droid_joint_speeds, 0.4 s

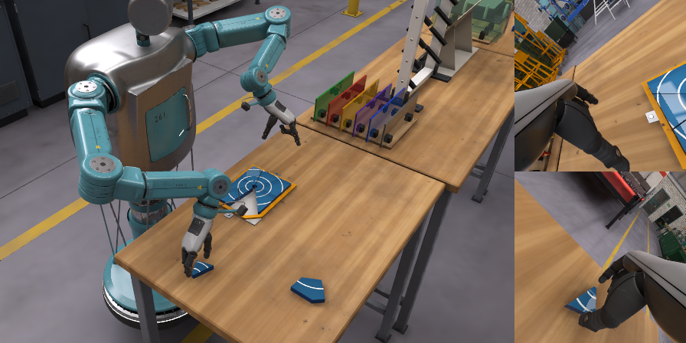R joints 90 46 -101 99 62 -106 146, 484 -343 34, -1 0 -100, -4 -100 0, 41, tips 15 8 125, 15 85 125, 6 43 74. L joints 112 48 -116 134 49 -80 106, 447 197 104, 0 0 -100, -98 -22 0, 72, tips 15 12 123, 15 -105 124, 6 -44 74. Torso joints 301. Base. Camera 1034 -1046 1028, -38 69 -61, 87 50 3

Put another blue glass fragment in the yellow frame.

[-0.06, -0.02, -0.01, -0.04, -0.04, 0.05, 0.01, 0.58, 0.000, 0.000, 0.000, 0.000, 0.000, 0.000, 0.000, 0.000, 0.000, 0.00, 0.00, 0.00, 0.00, 0.00, 0.00, 0.00, 0.25, 0.000, 0.000, 0.000, 0.000, 0.000, 0.000, 0.000, 0.000, 0.000, 0.000, 0.000, 0.000, 0.000]
